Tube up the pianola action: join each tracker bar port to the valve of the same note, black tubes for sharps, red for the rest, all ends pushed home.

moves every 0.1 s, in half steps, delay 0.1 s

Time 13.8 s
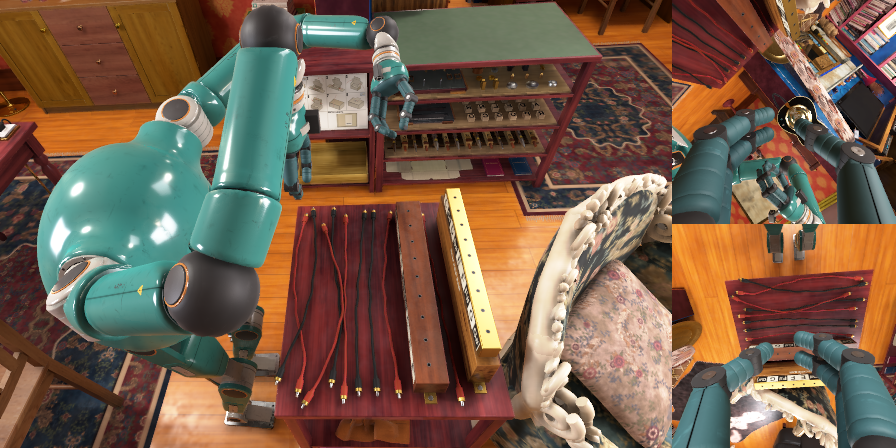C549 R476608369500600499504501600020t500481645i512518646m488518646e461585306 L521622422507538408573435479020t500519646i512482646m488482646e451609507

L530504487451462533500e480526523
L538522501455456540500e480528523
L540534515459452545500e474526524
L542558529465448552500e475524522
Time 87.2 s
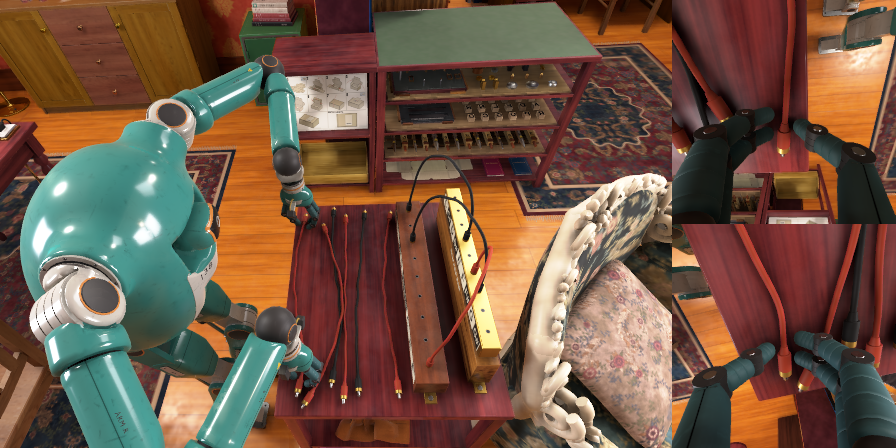C549 R464716329505600497598495483019t500482645i512518647m488518647e427663265 L460715442505600501402505517019t500518645i512482646m488482647e442635511

R502502501500474500500t500504501i500495500m500494500 L502502499500526500500t500496500
R502504501500480500500t500505500i500494500m500494500 L504504501499520498500t500495500i500505500m500506500
R502506499t500505500i500495500m500494500 L504506501t500495500i500505500m500506500
Rt500505500i500494500m500494500 L502506501t500495500i500505500m500506500
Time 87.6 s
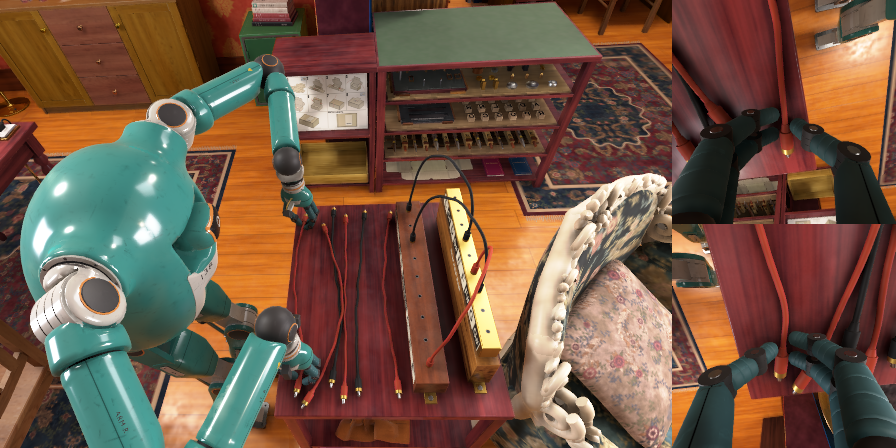C549 R464716329505600498600495496009t500486646i512512647m488511647e427663264 L460715442505600500405505530009t500514645i512488647m488489647e442635511

Rt500501500i500494500m500499500 Lt500501500i500505500m500501499
Ri500494500 Lt500501500i500505500
Rt500500499i500493499m500500499 Li500506500
Ri500492499 Li500506500
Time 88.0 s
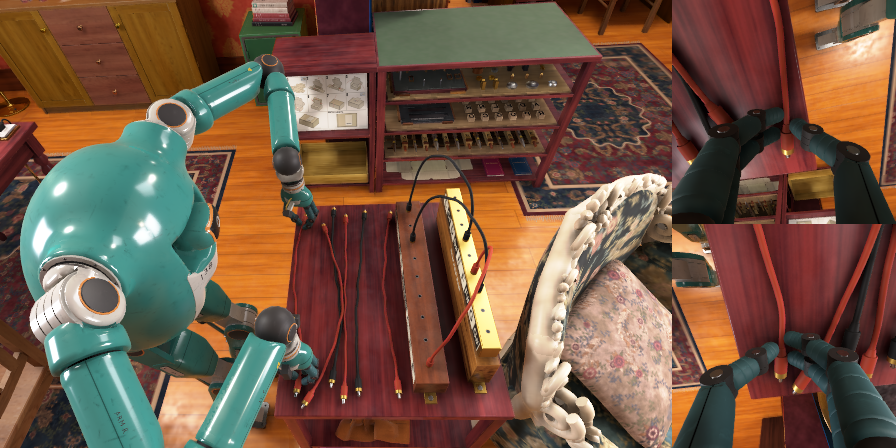C549 R464716329505600498600495496006t500486646i512508648m488511648e427663264 L460715442505600499405505530006t500515645i512492647m488489647e442635511

Rt500506498i500494497m500494498 Li500507499
Rt500514494i500490494m500487495 Lt500496499i500505498m500504499
Rt500522490i500485491m500482492 Lt500487495i500510495m500510496
Rt500523489i500484491m500482491 Lt500479490i500516491m500516493
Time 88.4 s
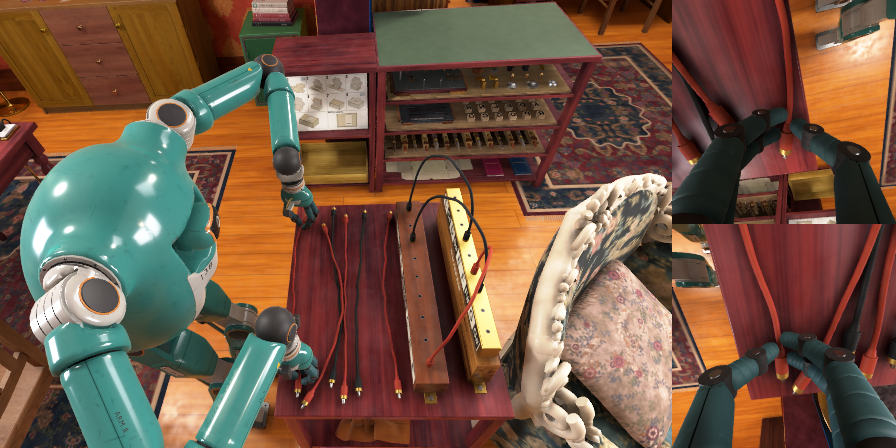C549 R464716329505600498600495496004t500486645i512504647m488509647e427663264 L460715442506600499405506530005t500515646i512495648m488490647e442635511

Lt500477489i500517490m500517492
hold
Lm500515493
Re507480496 Li500517491
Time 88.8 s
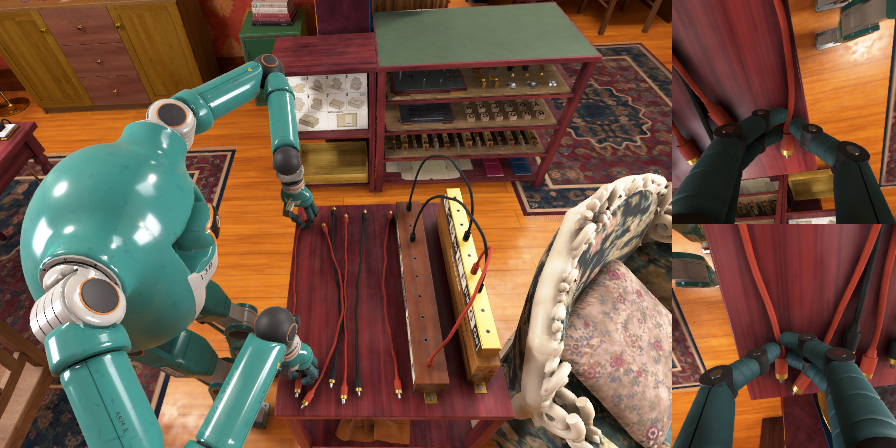C549 R464716329505600498600495496002t500487645i512504646m488509647e427663264 L460715442506600499405505530002t500514645i512496647m488492646e442635511

Re512462492
Re515456494
Re515458496
R504502499e511460495 L502504501
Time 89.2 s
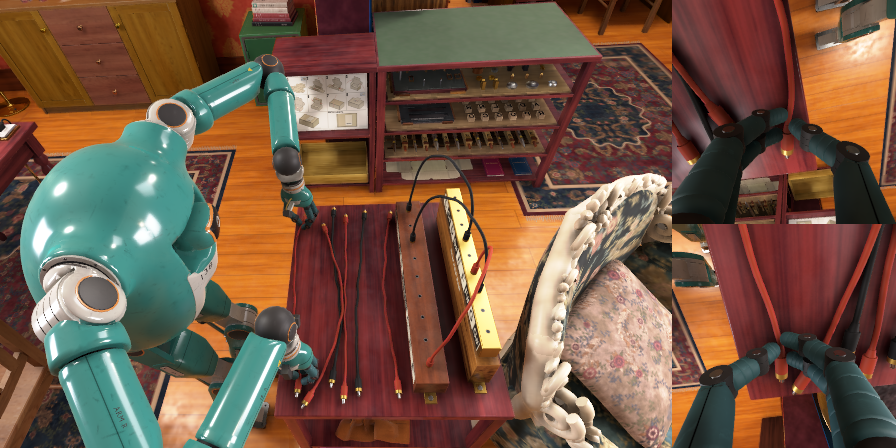C549 R464716329505600498600495496002t500487645i512504646m488509647e429656263 L460715442506600500405506530002t500514645i512496647m488492646e442635511

R506496500506500498500e497470490 L506498500494500502500
R511486501515500496500e480474481 L515490500486500502500
R517474501527500492500 L525476501474498503500
R526464503536502489500 L535464500462498505500
